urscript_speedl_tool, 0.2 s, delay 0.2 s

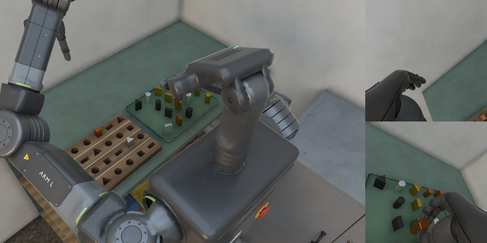R 39 870 887, 1 100 0, -31 0 95, 16, tips 14 32 124, 24 64 125, 6 62 124, -10 42 56, -22 42 51. L -312 538 722, 0 100 0, 69 0 -72, 96, tips 15 12 123, 21 -106 124, 4 -106 125, -13 -107 122, -28 -104 102. Base. Camera 992, 5 75 66, 100 -7 0

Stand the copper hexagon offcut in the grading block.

speedl(in_tool([0.244, -0.012, 0.000, -0.01, 0.00, -0.35]), a=5) # right
rq_move(253) # right
set_thumb([0.000, -0.006, 0.000]) # right
set_index([-0.001, 0.005, 0.000]) # right
set_middle([0.000, 0.005, 0.003]) # right
set_ring([0.000, 0.000, 0.000]) # right
set_little([0.000, 0.000, 0.000]) # right
speedl(in_tool([0.000, 0.000, 0.000, 0.00, 0.00, 0.00]), a=5) # left
rq_move(0) # left
set_thumb([0.000, 0.000, 0.000]) # left
set_index([0.000, 0.000, 0.000]) # left
set_middle([0.000, 0.000, 0.000]) # left
set_ring([0.000, 0.000, 0.000]) # left
set_little([0.000, 0.000, 0.000]) # left
set_base([0.000, 0.000, 0.00])
